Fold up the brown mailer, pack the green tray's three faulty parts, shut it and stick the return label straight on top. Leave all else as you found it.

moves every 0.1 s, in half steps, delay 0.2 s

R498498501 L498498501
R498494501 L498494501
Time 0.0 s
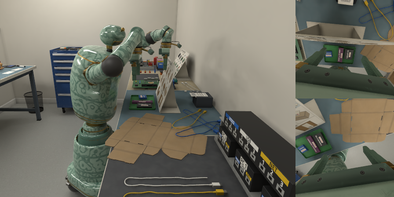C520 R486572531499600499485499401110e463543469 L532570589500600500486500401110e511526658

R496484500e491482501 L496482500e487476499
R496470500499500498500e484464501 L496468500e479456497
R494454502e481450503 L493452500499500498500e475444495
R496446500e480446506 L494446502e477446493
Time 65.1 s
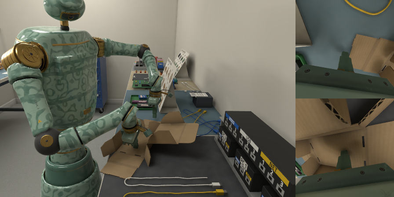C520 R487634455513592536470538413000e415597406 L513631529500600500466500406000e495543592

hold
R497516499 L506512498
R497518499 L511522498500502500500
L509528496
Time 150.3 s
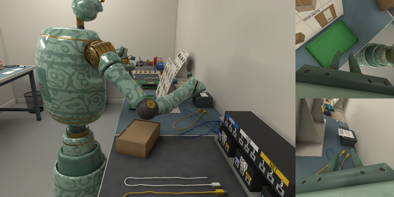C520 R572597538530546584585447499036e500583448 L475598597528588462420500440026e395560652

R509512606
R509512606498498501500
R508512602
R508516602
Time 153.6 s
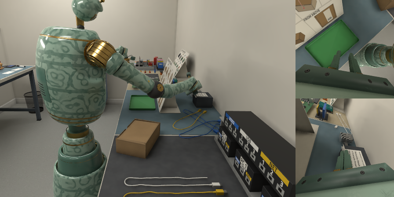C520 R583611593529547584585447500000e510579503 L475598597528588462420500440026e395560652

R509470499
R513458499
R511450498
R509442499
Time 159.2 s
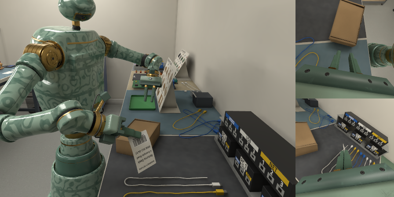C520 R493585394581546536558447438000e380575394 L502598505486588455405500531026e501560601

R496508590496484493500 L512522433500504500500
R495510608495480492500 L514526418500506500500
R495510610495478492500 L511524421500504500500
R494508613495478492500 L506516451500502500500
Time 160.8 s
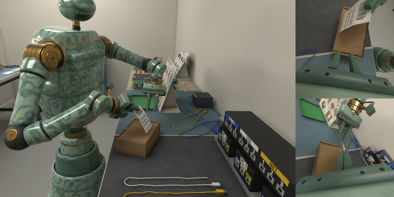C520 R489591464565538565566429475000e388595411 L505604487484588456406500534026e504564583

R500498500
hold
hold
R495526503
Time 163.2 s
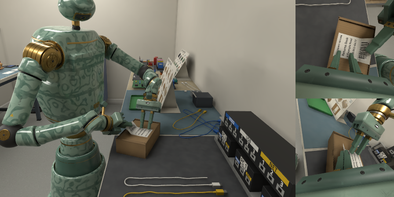C520 R481612467565539565566429476000e374598420 L497617465484588456406500535026e500572562

hold
hold
hold
hold
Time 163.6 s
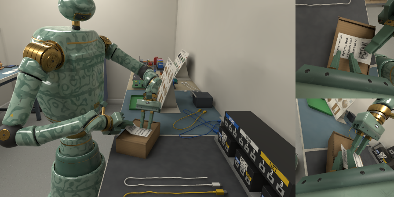C520 R481612467565539565566429476014e374599420 L497617465484588456406501534026e500572562

hold
hold
R495500489
R485500469
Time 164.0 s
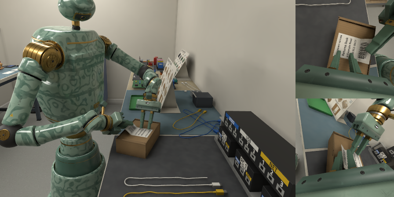C520 R480612467565539565566429476014e374598420 L497617465484588456406501534026e500572562

R475498442
R468496421
R480492410
R504488407
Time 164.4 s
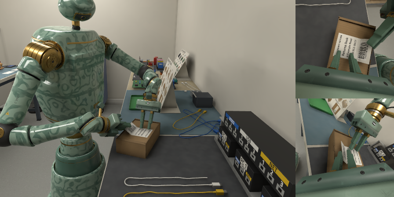C520 R477612459565539565567429476014e368592414 L497617465484588456406501534026e500572562

R525480406502500499540 L498500501
R533472407502500499540 L498484501
R537464410500500500540 L486474504
R539460413500500500510 L466474510
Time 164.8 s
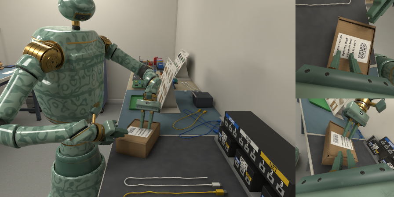C520 R478609439565538566567429476035e372586405 L497617465484588456406500534026e500571562

R531466433 L451480512
R514482467 L445482514
L456498509
L477522501
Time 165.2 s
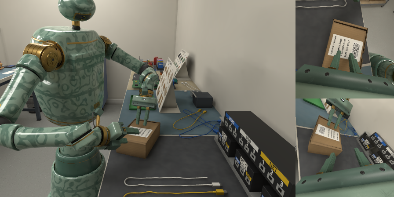C520 R486602423565538566567430476060e379582399 L490612467484588456406500534026e501570564

L492536495
L498532497
L500520500
hold
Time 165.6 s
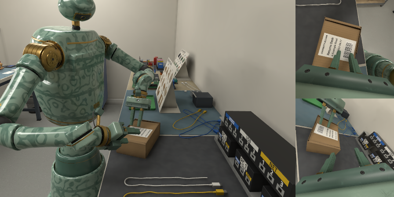C520 R486602423565538566567430475060e379582399 L485616467484588456406500534026e499573564

hold
hold
hold
hold
L498476501
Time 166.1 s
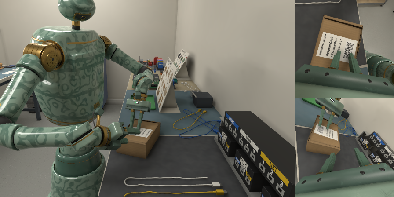C520 R485602423565538566567430475060e379582399 L485617467484588456406501535025e499573564

L499448506501500502534
L505438530
L506446558
L509452573e515478564
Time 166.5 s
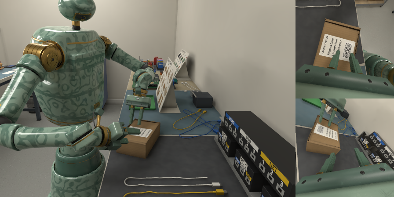C520 R486602423565538566567430475060e379582399 L486609469484588456406500534059e502569566

L509452573
L509454573
L507456567
L505472544
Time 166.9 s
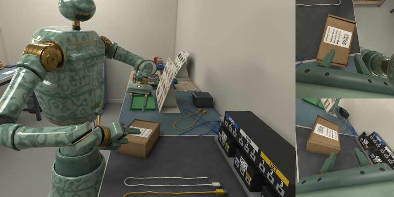C520 R486602423565538566567430475060e379582399 L488599484484588456406500534059e505563580

hold
hold
hold
hold
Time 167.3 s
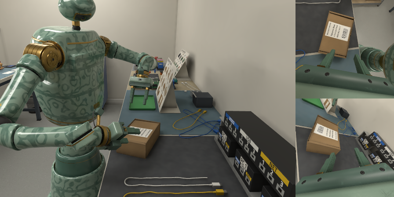C520 R486602423565538566567430475060e379582399 L488595489484588456406500534059e505560585

hold
hold
hold
hold
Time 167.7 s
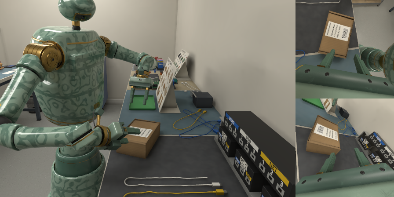C520 R486602423565538566567430476060e379582399 L489595490483588456406500534059e505560585

hold
hold
hold
hold
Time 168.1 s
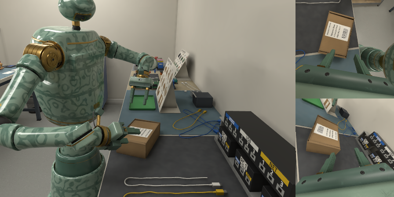C520 R486602423565538566567430476060e379582399 L489595490483588456406500534059e505560585

hold
hold
hold
hold
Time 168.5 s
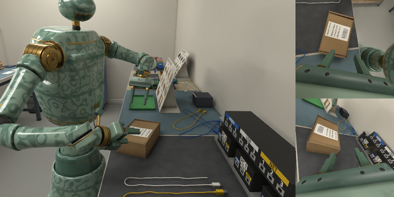C520 R486602423565538566567430476060e379582399 L489595489483588456406500534059e505560585

done
